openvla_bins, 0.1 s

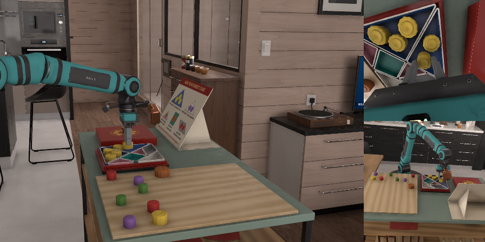R -218 79 1602, -2 97 23, -30 -22 93, 35. Camera 512, 1 -97 -23

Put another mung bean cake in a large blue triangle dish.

128 131 129 128 128 128 78
